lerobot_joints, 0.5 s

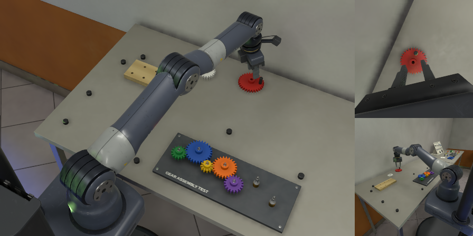R joints 13 77 14 -6 79 33, 761 -183 72, 15 -14 -98, -70 -71 0, 38. Torso joints 457. Base. Camera -330 -480 1177, 54 30 -78, 49 -87 0
{"j1.pos": 12.8, "j2.pos": 76.6, "j3.pos": 14.1, "j4.pos": -6.3, "j5.pos": 79.1, "j6.pos": 32.6, "grip.pos": 35, "t1.pos": 456.7, "forward.pos": 0.0, "left.pos": 0.0, "turn_left.pos": 0.0}

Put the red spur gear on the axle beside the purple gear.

{"j1.pos": 12.6, "j2.pos": 78.1, "j3.pos": 12.5, "j4.pos": -6.5, "j5.pos": 78.7, "j6.pos": 33.3, "grip.pos": 35, "t1.pos": 456.7, "forward.pos": -0.1, "left.pos": 0.0, "turn_left.pos": 0.0}
